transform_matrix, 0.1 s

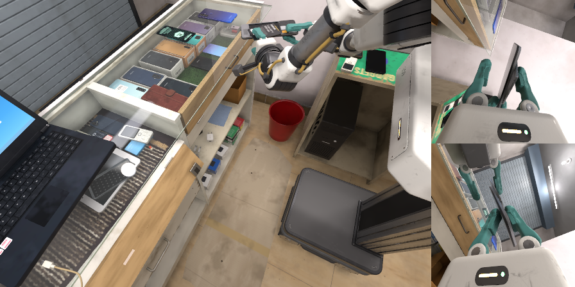R 468 -137 1025, 88 41 24, -22 -10 97, 6. L 544 -81 1012, 61 -78 -12, 8 -9 99, 40. Camera 363 479 1368, 30 -45 -84, -89 -46 -7
right matrix: -0.421 -0.218 0.880 0.468 0.907 -0.101 0.409 -0.137 -0.001 0.971 0.240 1.025; gripper: 0.006
left matrix: 0.790 0.077 0.608 0.544 0.613 -0.094 -0.784 -0.081 -0.004 0.993 -0.121 1.012; gripper: 0.040

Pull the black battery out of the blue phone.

right matrix: -0.419 -0.228 0.879 0.468 0.908 -0.104 0.406 -0.137 -0.001 0.968 0.251 1.026; gripper: 0.000
left matrix: 0.791 0.077 0.607 0.542 0.612 -0.094 -0.785 -0.076 -0.003 0.993 -0.122 1.014
